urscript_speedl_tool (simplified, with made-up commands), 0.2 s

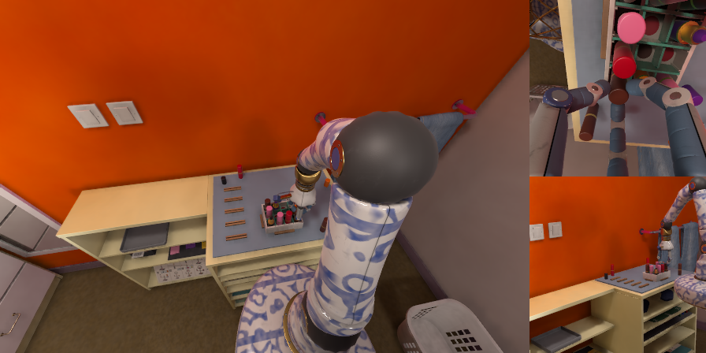R 125 611 394, 0 100 -1, 23 0 97, 20, tips 0 -18 147, 17 9 147, -15 9 147. Base. Camera 1551, 0 73 68, 100 0 0

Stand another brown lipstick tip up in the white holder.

speedl(in_tool([0.003, 0.000, 0.003, 0.00, 0.00, 0.00]), a=5)
rq_move(213)
set_thumb([0.000, -0.010, -0.002])
set_index([0.010, 0.008, -0.002])
set_middle([-0.010, 0.008, -0.002])
set_base([0.000, 0.000, 0.00])
